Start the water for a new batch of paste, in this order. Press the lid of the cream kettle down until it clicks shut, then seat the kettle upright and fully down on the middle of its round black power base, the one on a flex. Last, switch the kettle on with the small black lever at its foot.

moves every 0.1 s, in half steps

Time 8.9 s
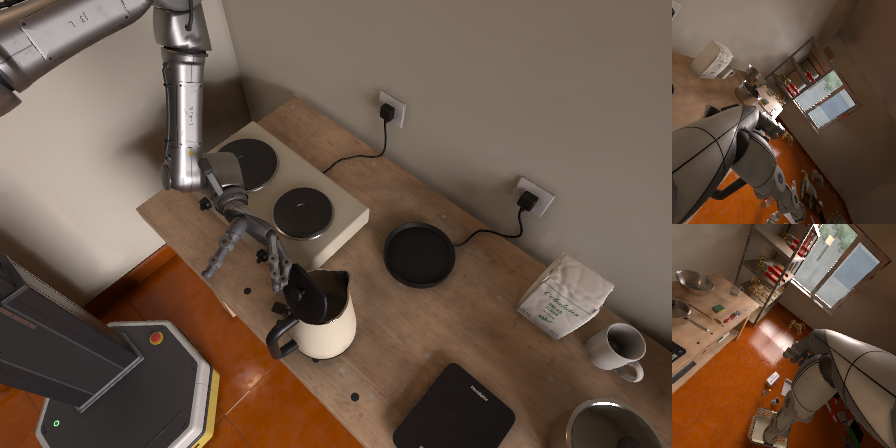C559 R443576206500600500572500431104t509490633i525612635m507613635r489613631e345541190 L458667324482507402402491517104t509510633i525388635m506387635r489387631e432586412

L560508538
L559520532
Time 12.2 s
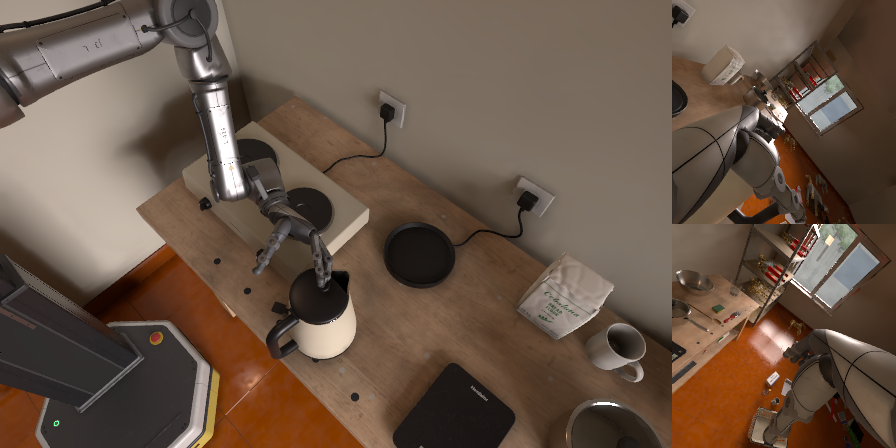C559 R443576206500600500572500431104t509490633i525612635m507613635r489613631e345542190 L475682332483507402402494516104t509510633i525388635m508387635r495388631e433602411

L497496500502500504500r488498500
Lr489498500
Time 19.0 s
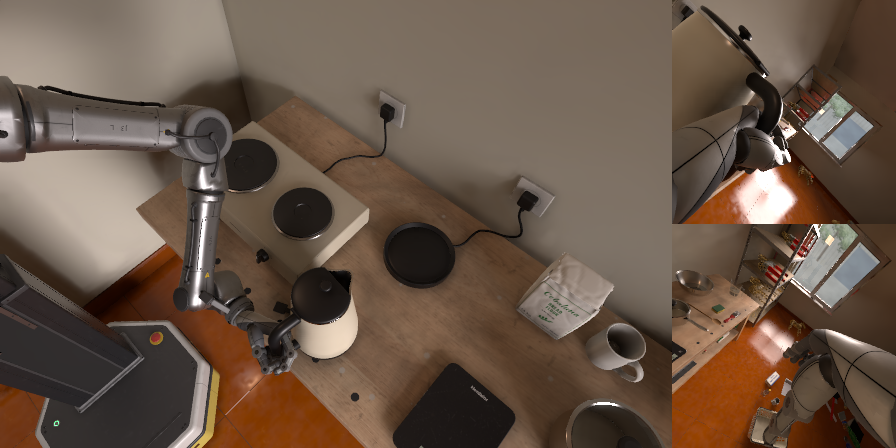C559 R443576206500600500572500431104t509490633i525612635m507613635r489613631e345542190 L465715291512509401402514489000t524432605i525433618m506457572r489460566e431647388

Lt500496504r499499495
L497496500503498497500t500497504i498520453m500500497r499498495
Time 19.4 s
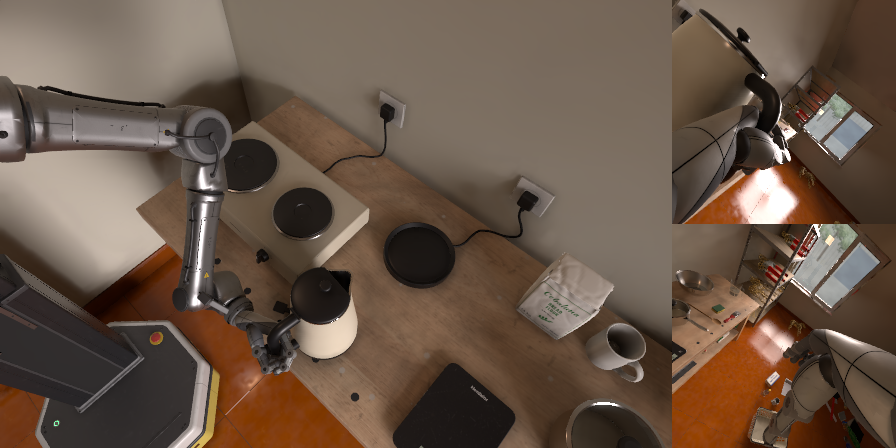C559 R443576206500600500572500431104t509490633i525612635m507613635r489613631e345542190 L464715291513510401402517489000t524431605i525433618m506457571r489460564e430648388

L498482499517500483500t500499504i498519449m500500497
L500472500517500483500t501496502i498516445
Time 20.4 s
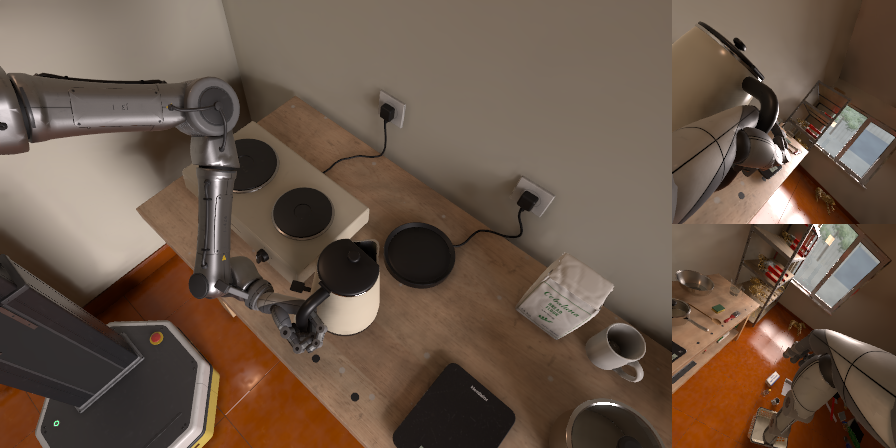C559 R444576206500600500572500431104t509490633i525612635m507613635r489613631e345542190 L484701299529514405406523475000t524432605i525433618m506457569r490462563e435636393

L584490536513476493500t500498503r498493498e517486488
L582492535513476493500t500498502i498515441m500498497r498492498e518490484
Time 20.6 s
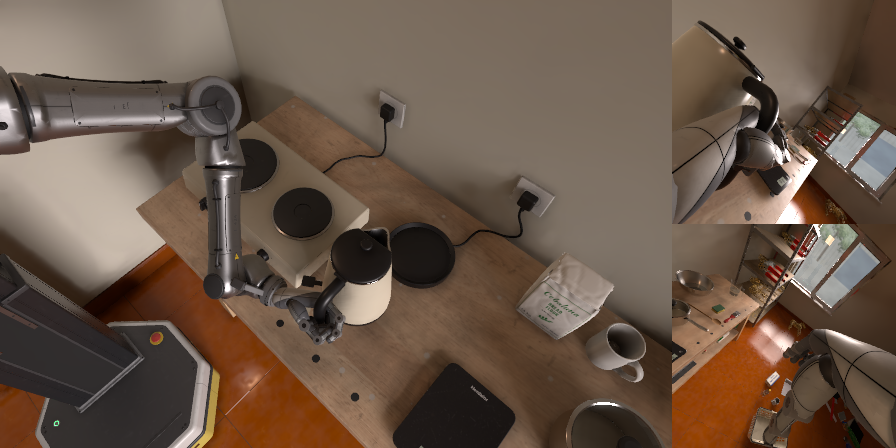C559 R444576206500600500572500431104t509490633i525612635m507613635r489613631e345542190 L494701303537514408409523467000t524432605i525433618m506457569r489461563e436635392

L584492536513476493500t500500503e518490484
L584492536515476494500m500498497r499492498e517492483
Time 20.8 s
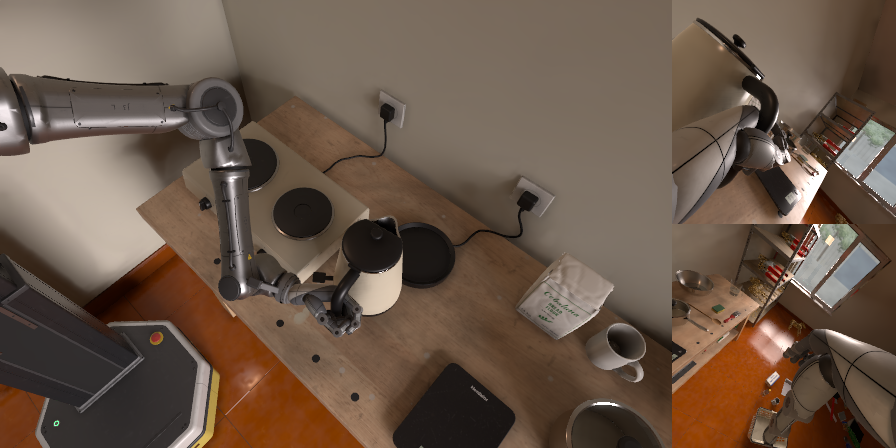C559 R444576206500600500572500431104t509490633i525612635m507613635r489613631e345542190 L503701307544513411412523460000t524432605i525434618m506456569r489460564e438635391

L584492536517476495500t500498503r499492497e518490481
L584490536517476495500t500497501r499491497
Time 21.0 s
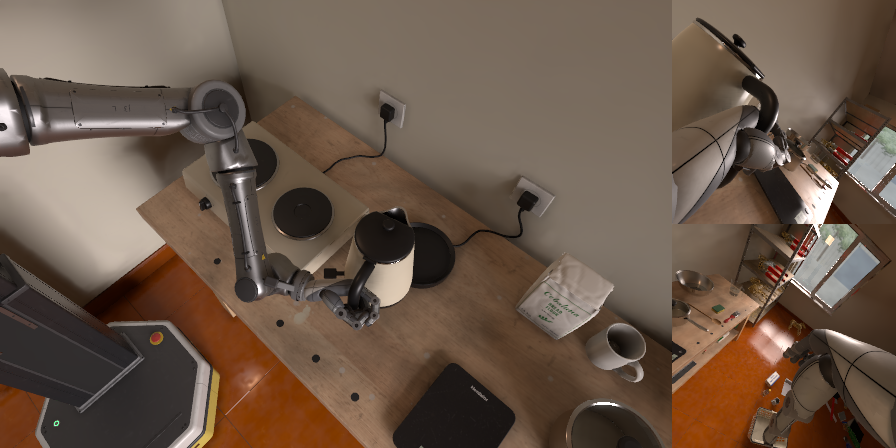C559 R444576206500600500572500431104t509490633i525612635m507613635r489613631e345542190 L513701310551514415415523453000t524433604i525434618m506456568r489460564e439635389

L584492536517476495500t500500502i498514441
L584490536515476497500t500497501
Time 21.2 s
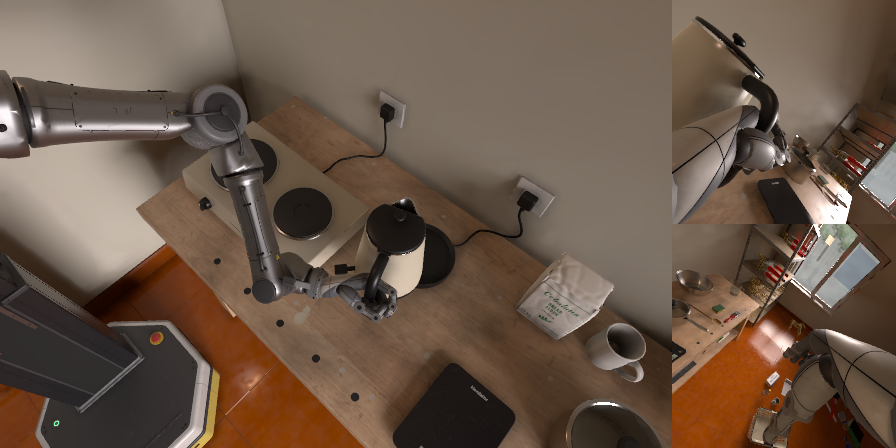C559 R444576206500600500572500431104t509490633i525612635m507613635r489613631e345542190 L522701314558513419419523446000t524433604i525434618m506456568r489460564e440636387

L584492536517476498500t500500502i498513442
L585490535517476498500t500498501m500499498
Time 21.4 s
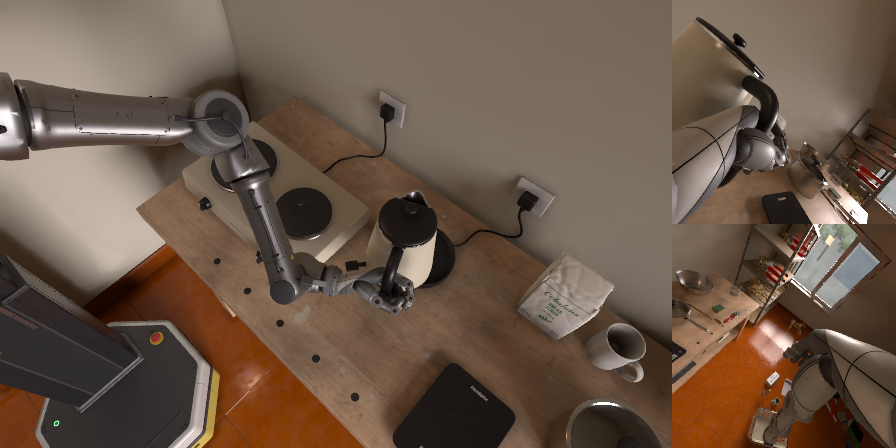C559 R444576206500600500572500431104t509490633i525612635m507613635r489613631e345542190 L532701318564514424424523440000t524433604i525435617m506456568r489460564e441637384

L584490536517476498500t500500502e524500455
L578494534516476500500t500498502m500499499
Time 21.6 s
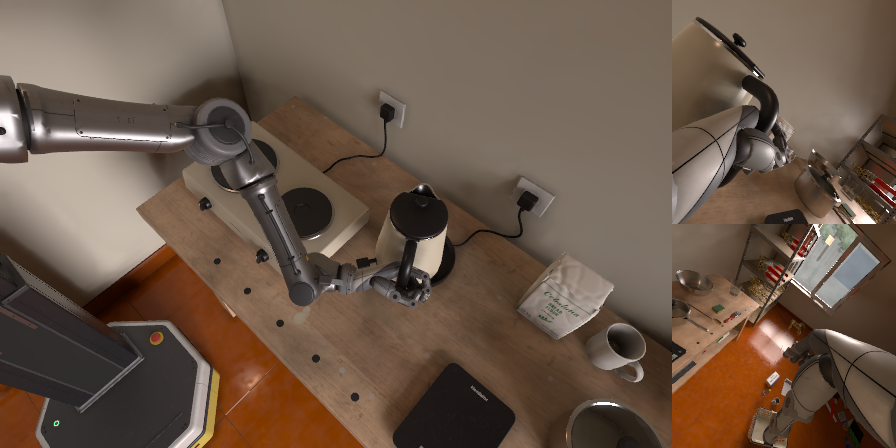C559 R444576206500600500572500431104t509490633i525612635m507613635r489613631e345542190 L541701322570513429428523434000t524434604i525435617m506456568r489459564e442638380

L572500532516478500500t500500503
L559508529517482501500t500499502i498511443
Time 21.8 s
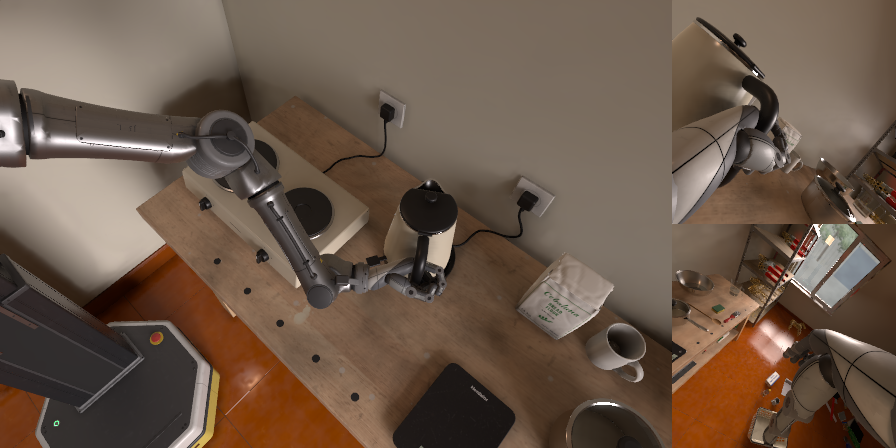C559 R444576206500600500572500431104t509490633i525612635m507613635r489613631e345542190 L549702325574513434433523429000t524434604i525436617m506456568r489459564e443640375

L546510526517484501500
L534510522517488501500t500499502r500492496
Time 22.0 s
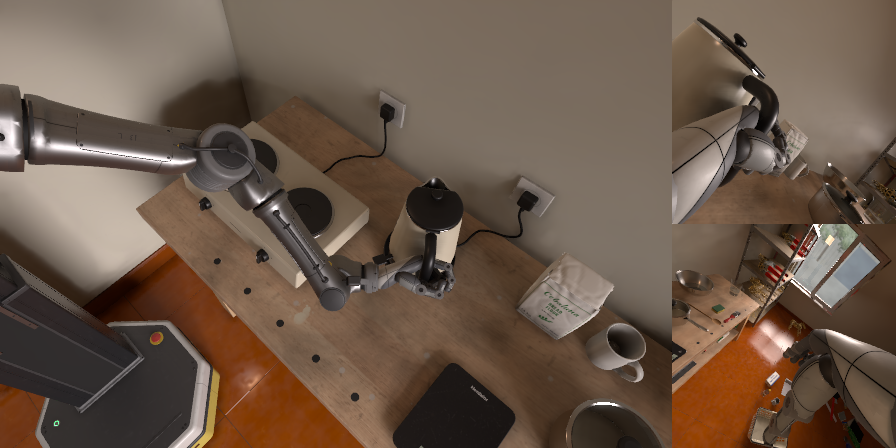C559 R444576206500600500572500431104t509490633i525612635m507613635r489613631e344542190 L554704328577513438436523426000t524435604i525436617m506456568r489459564e444643369

L525508517517490501500t500500504i498510443
L514502511t500500503
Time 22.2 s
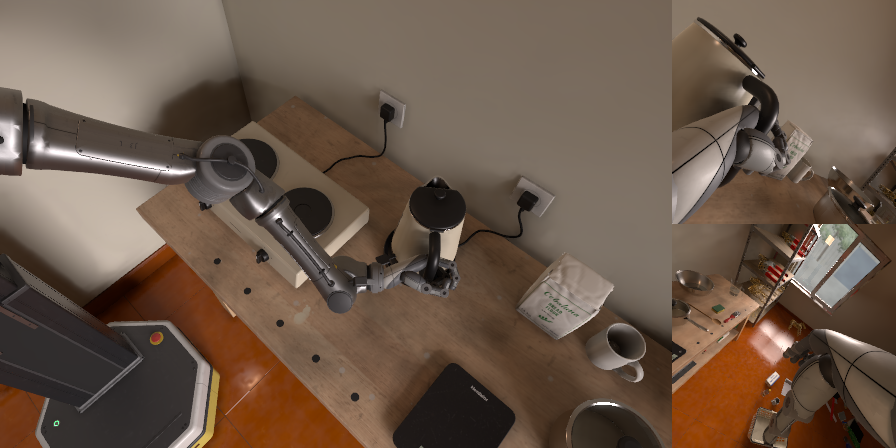C559 R444576206500600500572500431104t509490633i525612635m507613635r489613631e344542190 L557706330578513440438523425000t524435603i525436617m506456568r490459564e444645365

hold
Lt499501504
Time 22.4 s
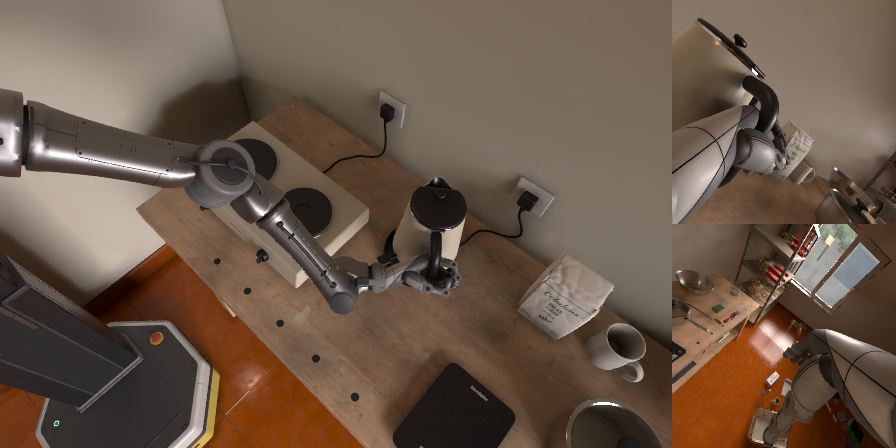C559 R444576206500600500572500431104t509490633i525612635m507613635r489613631e344542190 L557706330579514440439523425000t524436603i525437616m506456568r490459564e444646363

Lt500501503i499509444
Lm501500500
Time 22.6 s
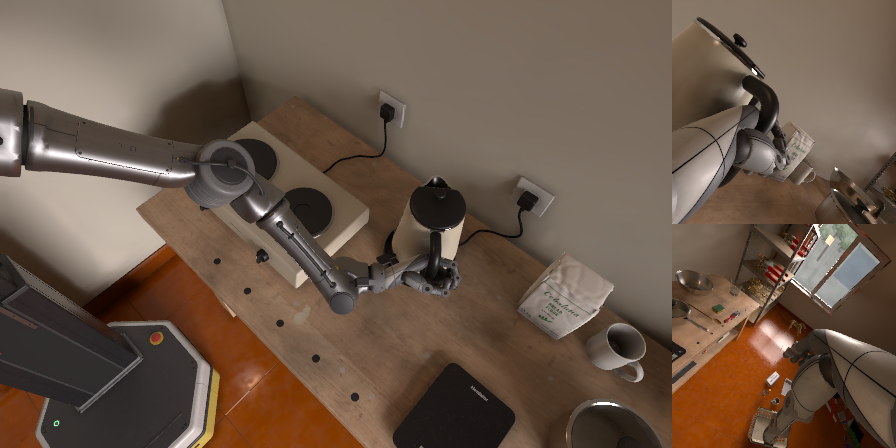C559 R444576206500600500572500431104t509490633i525612635m507613635r489613631e344542190 L557706330579514440439524425000t524436603i525437616m506456568r490459564e444646363

Lr499492497
hold
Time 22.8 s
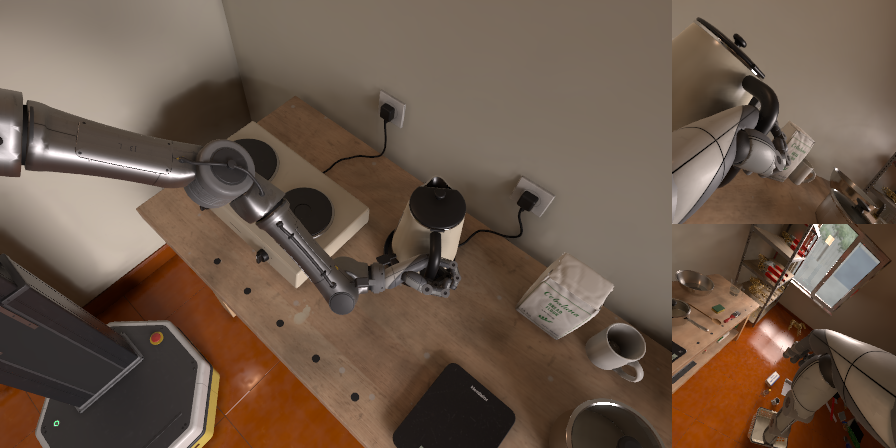C559 R444576206500600500572500431104t509490633i525612635m507613635r489613631e344542190 L557706330579514440439524424000t523437603i524438616m507457569r490459564e444646363

L494496501t500499503m499499499
L490502500513500503500
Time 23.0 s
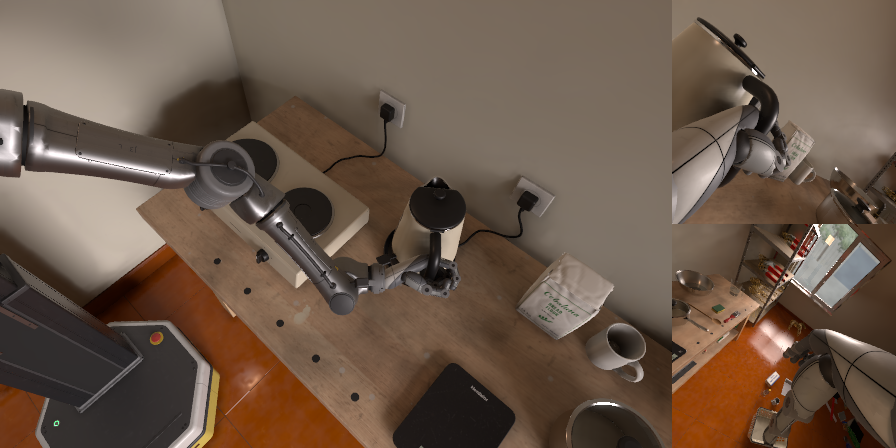C559 R444576206500600500572500431104t509490633i525612635m507613635r489613631e344542190 L557707330579514440439524425000t523437603i524438616m506457569r490459564e444646363

L487508500i499507444
L487508500t500499505
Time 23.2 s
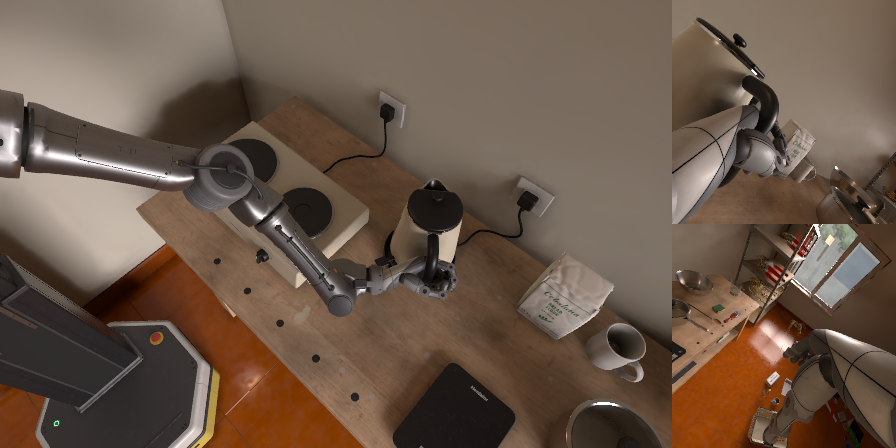C559 R444576206500600500572500431104t509490633i525612635m507613635r489613631e344542190 L556709330579513440439523424000t523437603i524438616m506456569r490459564e443647362

L490510500
L493508499r499492497
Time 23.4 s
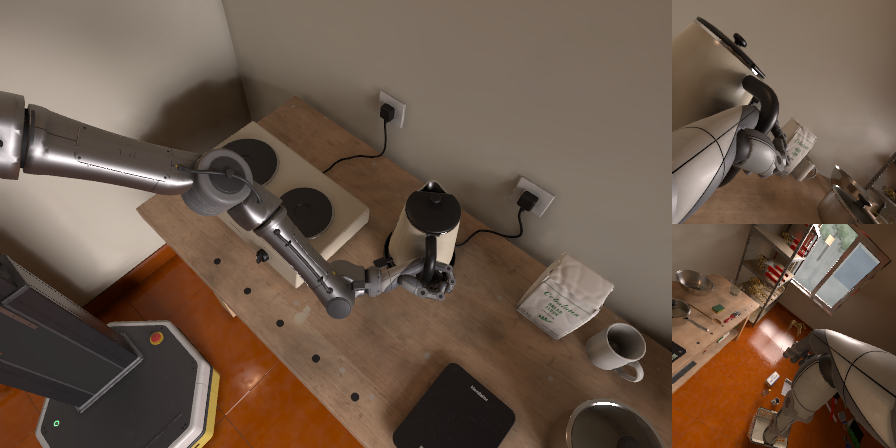C559 R444576206500600500572500431104t509490633i525612635m507613635r489613631e344542190 L555710330579513440439523424000t523437603i525438616m506456569r490459564e442649360

L494504501512500504500t500499504
L497500500509498505500
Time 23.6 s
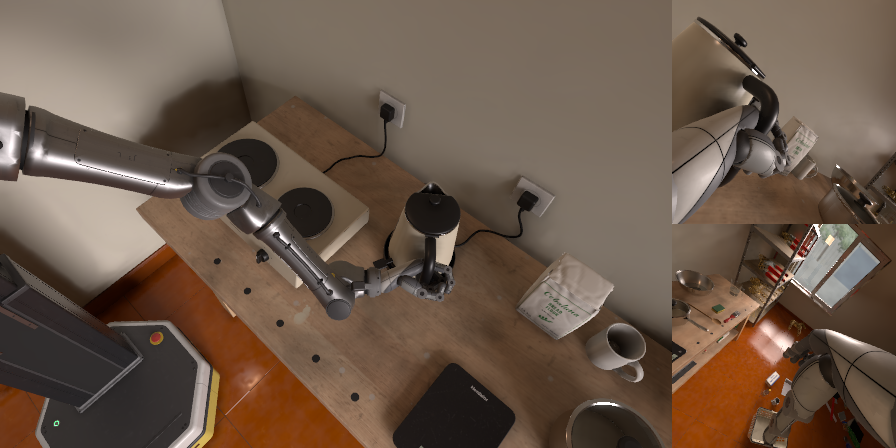C559 R444576206500600500572500431104t509490633i525612635m507613635r489613631e344542190 L555712330579513440439521424000t523437603i525438616m506456569r489459564e442650359

L497498500505500504500
L494496501503500503500t499501506
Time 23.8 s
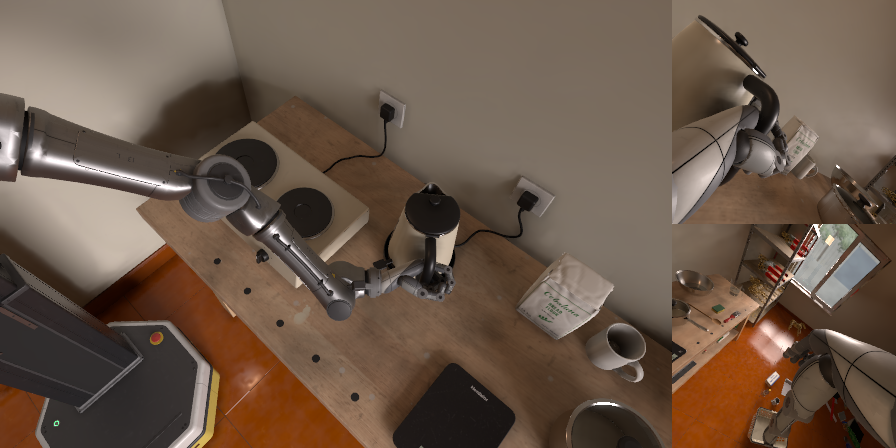C559 R443576206500600500572500431104t509490633i525612635m507613635r489613631e345542190 L555711330579512440438519424000t523437603i525438616m506456569r489459564e442650358

L494496501502500504500t499500506m500499500r499493497
L496498499502500504500m500499500
